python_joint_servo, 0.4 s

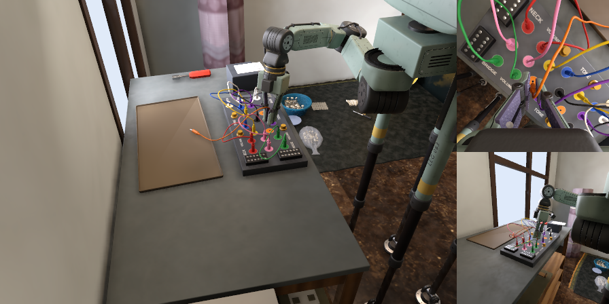R joints 105 90 -69 137 108 -93 -10, 502 -155 84, 13 13 -98, 71 -71 0, 10. Torso joints 579. Base. Camera 761 781 728, -10 -77 -63, -98 17 -5
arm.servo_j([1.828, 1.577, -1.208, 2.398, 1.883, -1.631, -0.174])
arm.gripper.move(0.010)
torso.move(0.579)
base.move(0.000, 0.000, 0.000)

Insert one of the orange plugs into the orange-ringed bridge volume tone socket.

arm.servo_j([1.816, 1.585, -1.226, 2.399, 1.867, -1.633, -0.164])
arm.gripper.move(0.001)
